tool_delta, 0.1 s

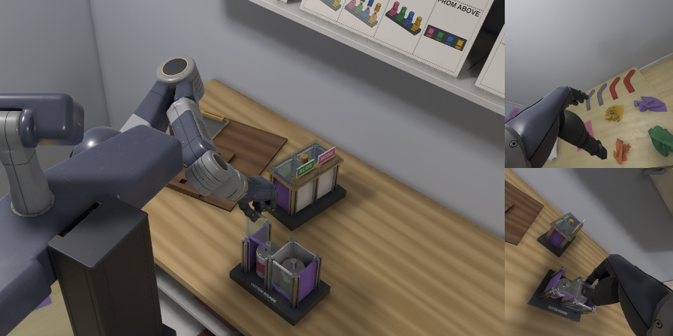R 21 1047 1028, 11 99 -1, 75 -7 66, 0, tips 16 40 124, 17 52 126, 6 45 63, -10 44 57, -21 40 53. L -764 955 1070, 0 100 0, 85 0 -53, 96, tips 15 12 123, 21 -106 124, 4 -106 125, -13 -107 122, -28 -104 102. Base. Camera 1292, 1 66 75, 100 -1 0

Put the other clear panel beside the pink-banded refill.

R498500501500505500501t502511496i501488496m500500500r500499499l501500500 B500500500
